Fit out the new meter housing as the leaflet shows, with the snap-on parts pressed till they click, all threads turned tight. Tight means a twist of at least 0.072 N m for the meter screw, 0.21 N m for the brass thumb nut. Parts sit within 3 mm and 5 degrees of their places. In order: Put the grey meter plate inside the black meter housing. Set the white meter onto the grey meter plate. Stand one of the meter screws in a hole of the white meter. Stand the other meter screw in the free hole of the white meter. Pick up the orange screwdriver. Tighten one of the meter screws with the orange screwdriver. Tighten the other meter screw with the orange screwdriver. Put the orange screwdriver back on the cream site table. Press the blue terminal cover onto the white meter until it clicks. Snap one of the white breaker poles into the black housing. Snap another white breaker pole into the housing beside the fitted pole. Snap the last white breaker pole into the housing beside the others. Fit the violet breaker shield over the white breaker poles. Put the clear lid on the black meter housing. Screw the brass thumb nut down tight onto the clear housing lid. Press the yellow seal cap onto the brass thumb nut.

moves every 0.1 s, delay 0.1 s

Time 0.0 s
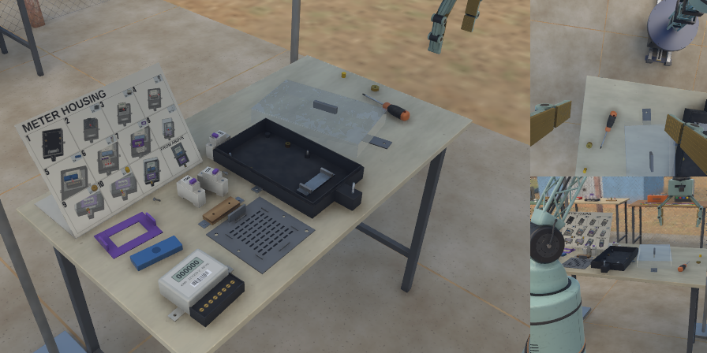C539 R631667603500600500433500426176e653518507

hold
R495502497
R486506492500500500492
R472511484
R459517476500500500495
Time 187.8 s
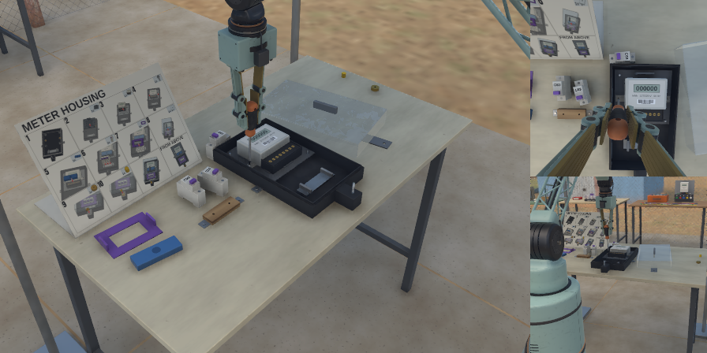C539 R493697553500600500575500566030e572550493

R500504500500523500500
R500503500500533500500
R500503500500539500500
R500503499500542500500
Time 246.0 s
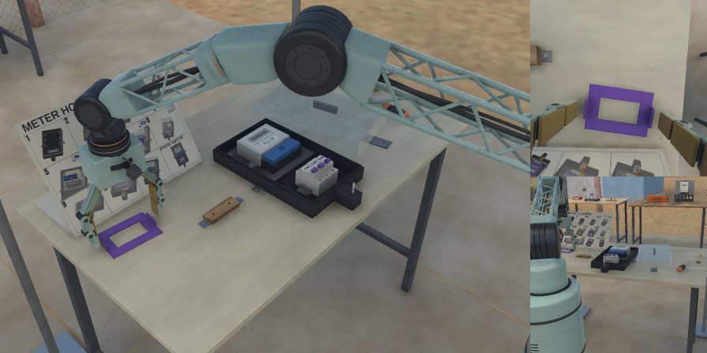C539 R420737492500600500424500435156e524607461

hold
hold
R500500500500500500460
R500500500500500500460
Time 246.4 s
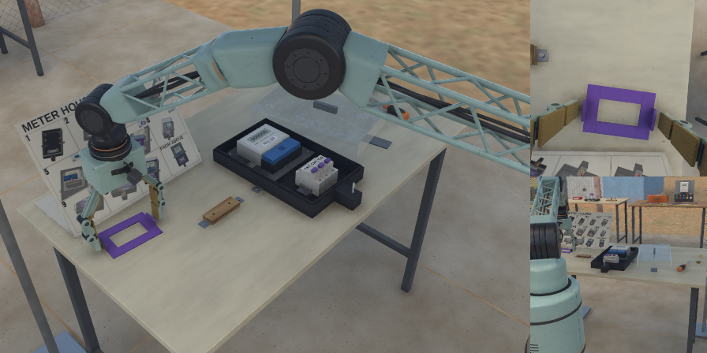C539 R420738492500600500424500435156e524607461

R500500500500500500460
R500500500500500500460
R500500500500500500460
R500500500500500500490
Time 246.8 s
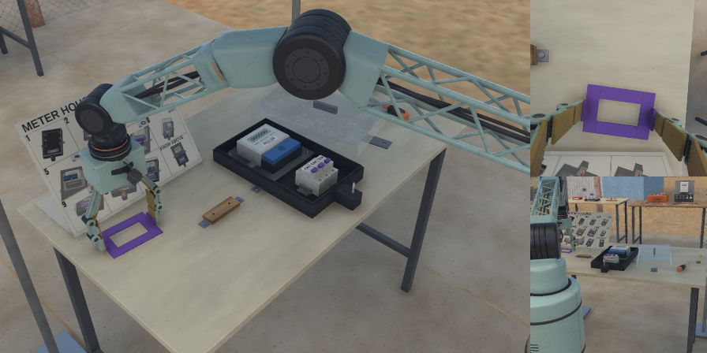C539 R420738492500600500424500435135e524607461

R500501500500500500490
R500501500500500500490
hold
hold
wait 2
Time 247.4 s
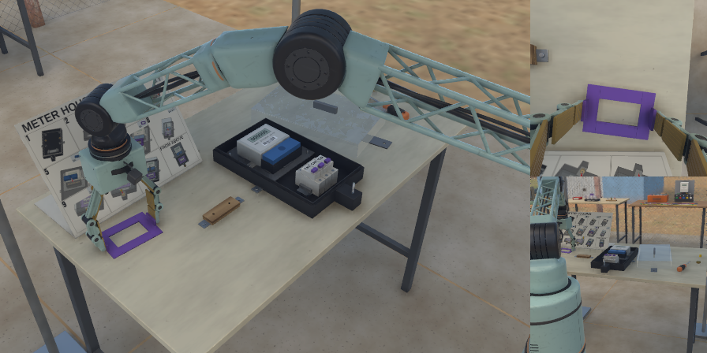C539 R420738492500600500424500435135e524607461

hold
R500490500
R501478500
R505464502
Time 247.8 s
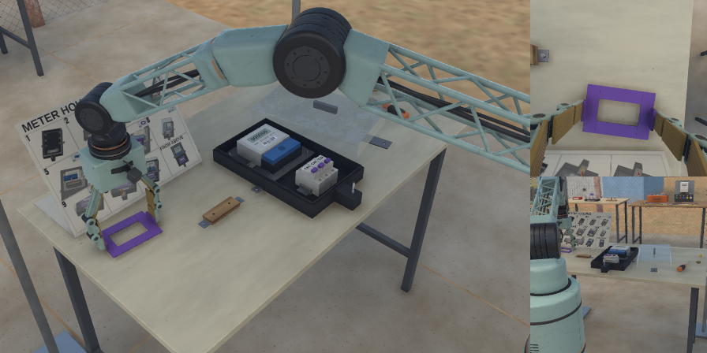C539 R420734492500600500424500435134e525604461

R512460505
R526462511500499499500
R540469516500498499500
R552482521
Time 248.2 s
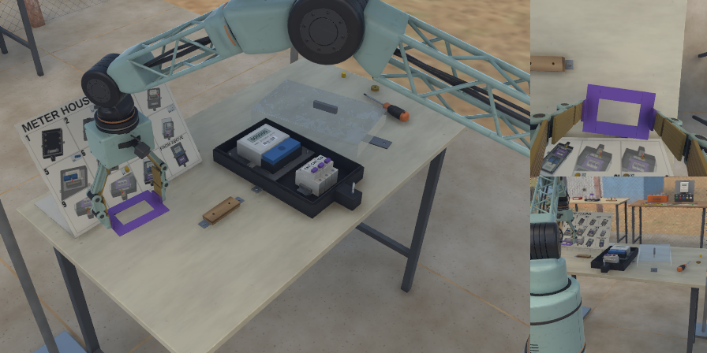C539 R430719496499600501425500434134e533584462

R560490525499499499500
R563496526499498498500
R564496526
R564496526500498497500
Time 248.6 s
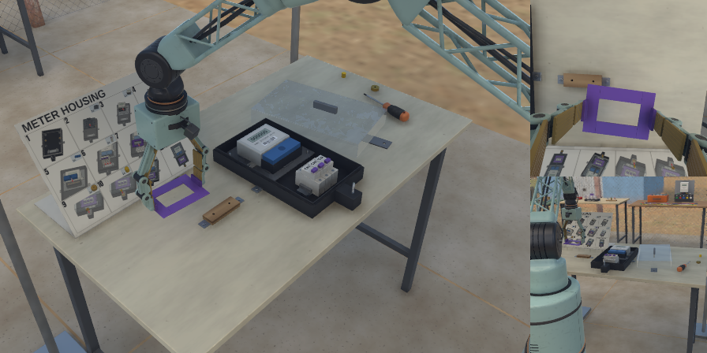C539 R456716506497600500427498432134e547564469

R564497526
R564496527500498497500
R563497527
R564497526500498497500
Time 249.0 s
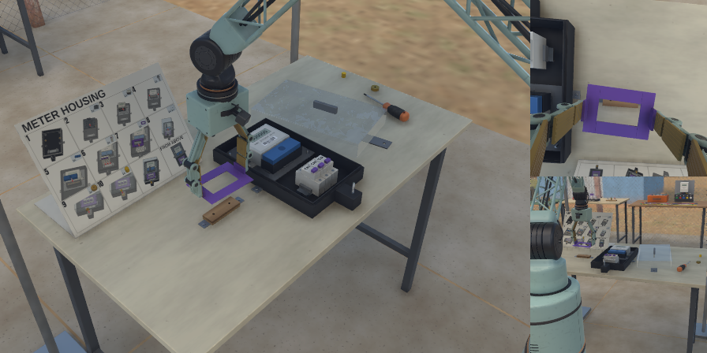C539 R483715517498600500429499430134e561550476

R563497526
R563496526500498497500
R564497527
R563497527500498498500
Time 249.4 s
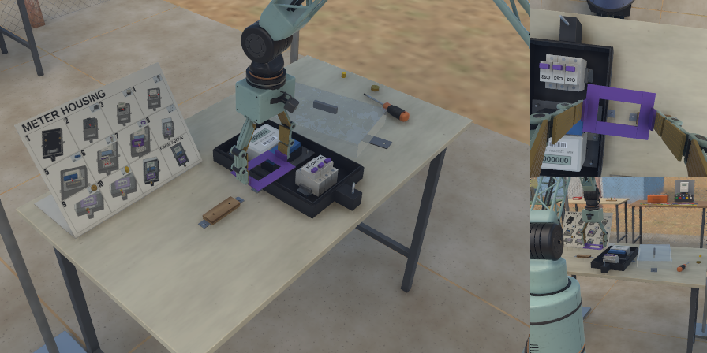C539 R509713528498600500430499428134e575541483

R563497527
R560498525500499497500
R553501523500499497500
R535509515
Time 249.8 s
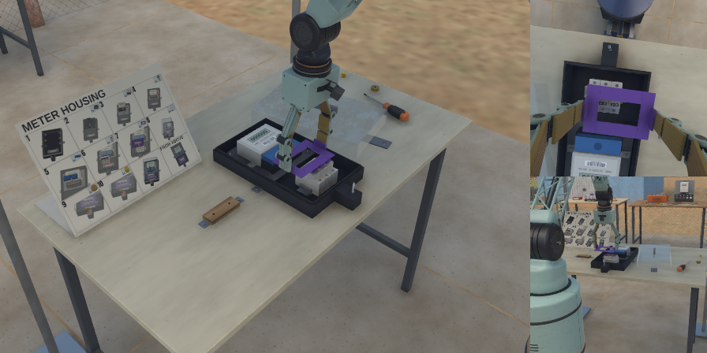C539 R534713538498600500432499427134e589534491

R515515507
R502513502
hold
hold
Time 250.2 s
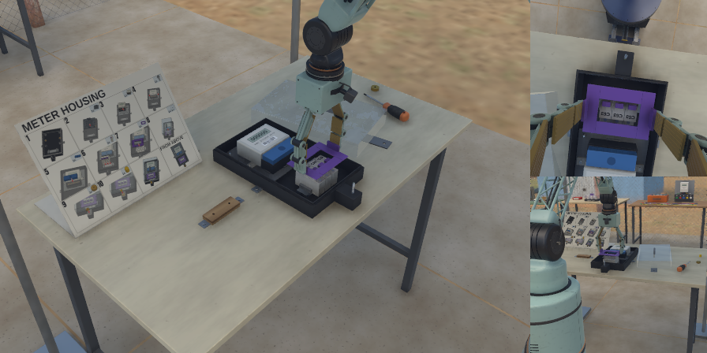C539 R538717540500600500432500427134e589536494

hold
R500505500
R500508500
R500511500
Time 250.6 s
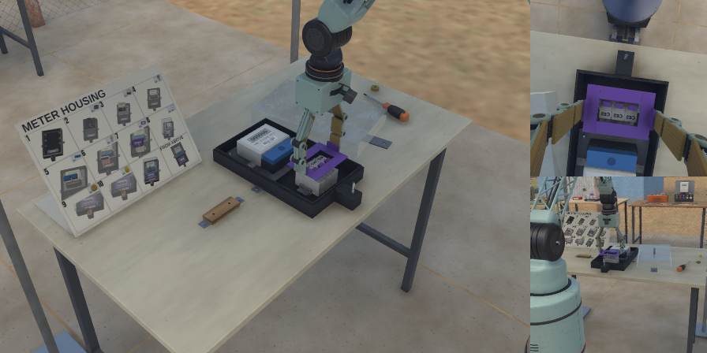C539 R538719540500600500432500427134e588537494

R500509500
R500510500
R500510500
R500510500
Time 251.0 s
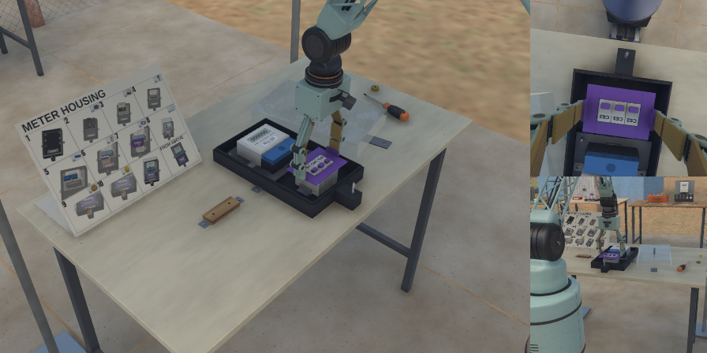C539 R538723540500600500432500427134e586540496

R500509500
hold
hold
hold
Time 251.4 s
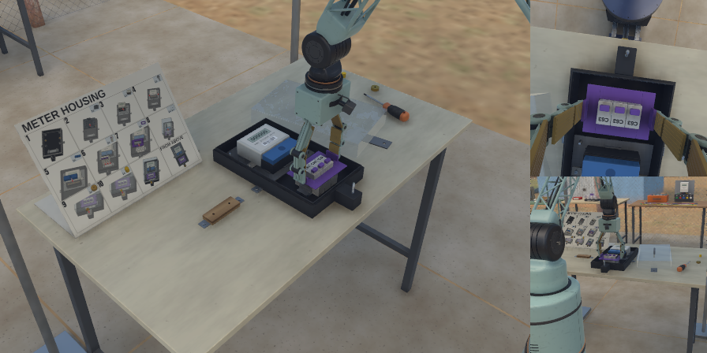C539 R538725540500600500432500427134e585541497

R500501500
R500501500500500500513
hold
hold
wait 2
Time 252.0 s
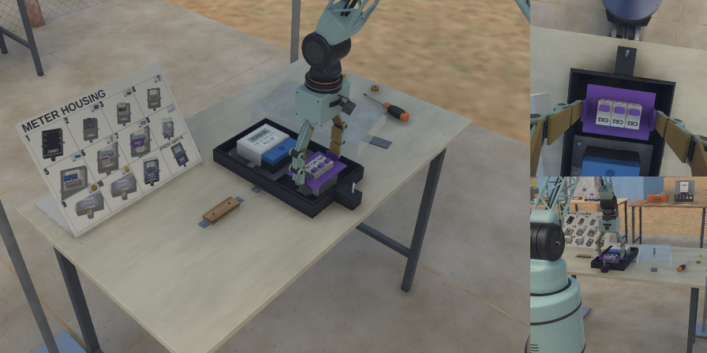C539 R538725540500600500432500427148e585542497

hold
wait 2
R500491500
R500482502500500500490
R502476514500499500500
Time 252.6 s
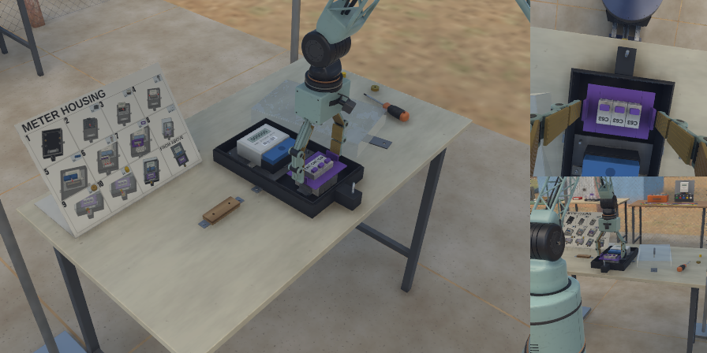C539 R538722540500600500432500427148e587539496

R504479529500498500473
R507487546500497500500
R509493557500496500477
R510498563500496500500
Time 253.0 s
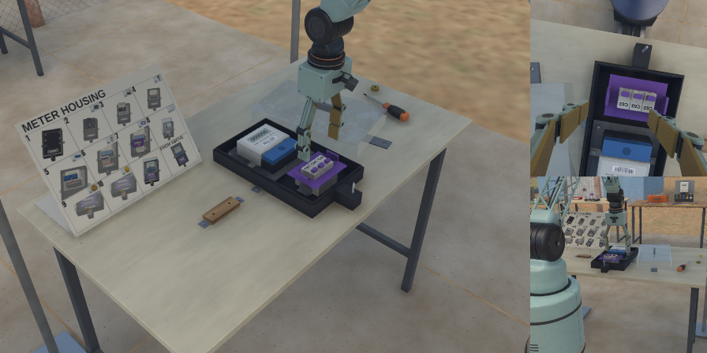C539 R541715557500600500436500424111e593540502

R510499564500496500475
R509498564501496500500
R509498564502495500474
R510498563502495500500
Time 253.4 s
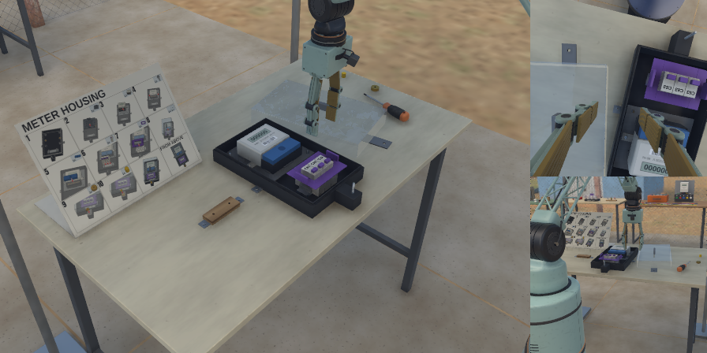C539 R544714581500600498440498420084e596547513

R510498563502496500476
R509499561503496500500
R508500555503497501490
R506502539503498501500
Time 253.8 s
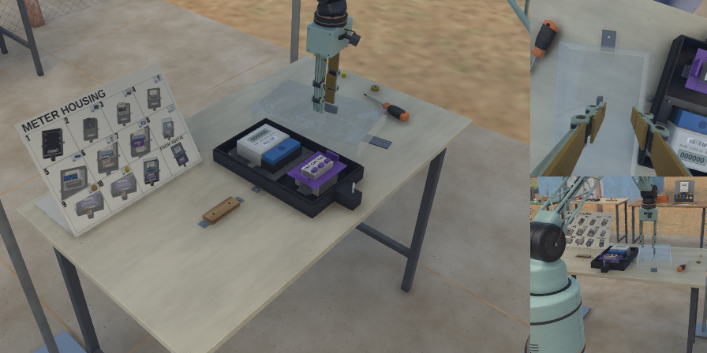C539 R548713609500600498445498416050e601560529

R504506523502499500500
R501504509
R500503503
hold
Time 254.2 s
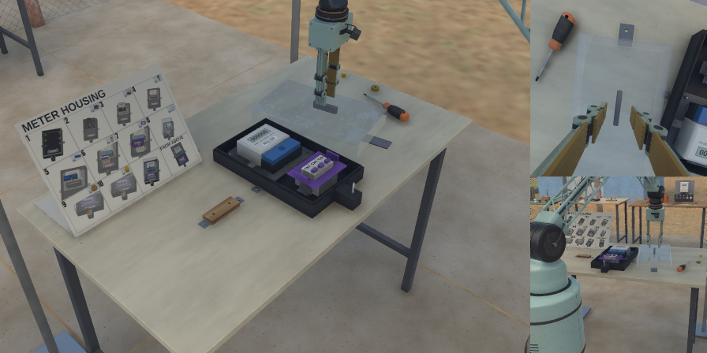C539 R550714615500600499446499416050e601564533

hold
R500505500501499500500
R501510501
R501515501500499500500
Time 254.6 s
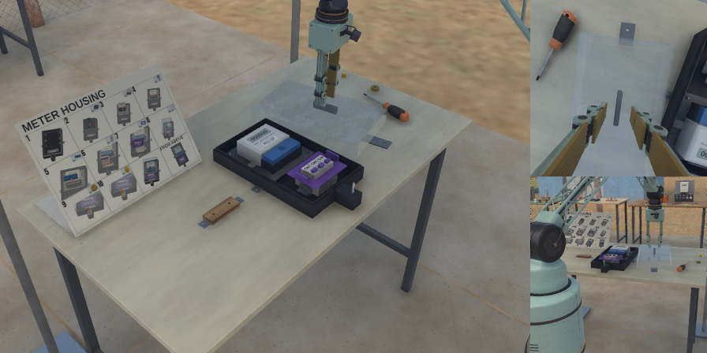C539 R550715615500600500447500415050e601564532

R500515501
R500513500
R500512500
hold
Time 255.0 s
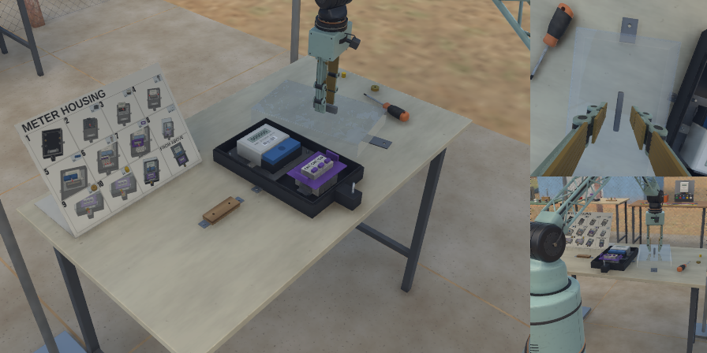C539 R550722615500600500447500415050e600568534

R500503500
hold
R500500500500500500460
R500500500500500500460
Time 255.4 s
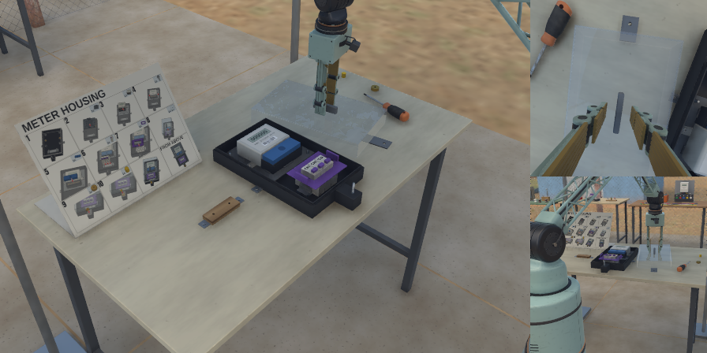C539 R550723615500600500447500415050e600568535

R500500500500500500460
R500500500500500500460
R500500500500500500470
hold
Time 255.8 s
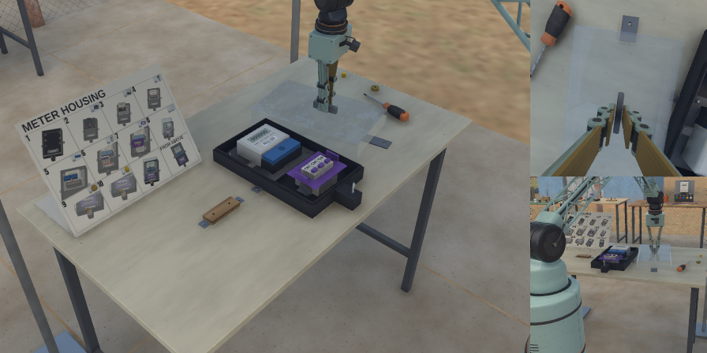C539 R550723615500600500447500415011e600568535

hold
hold
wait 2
R500490500
R500478500
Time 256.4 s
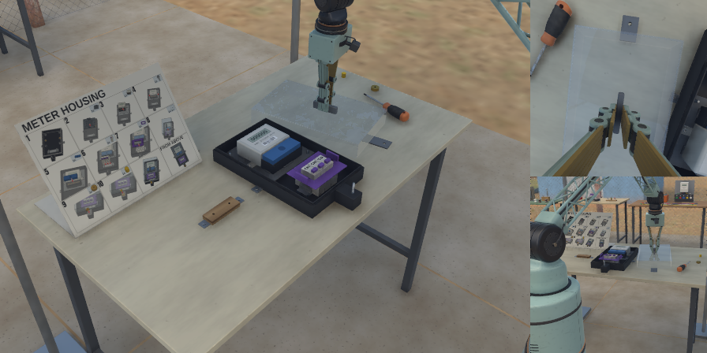C539 R550722615500600500447500415011e600568534

R499463499
R498454498
R497451494
R496453490500501500500
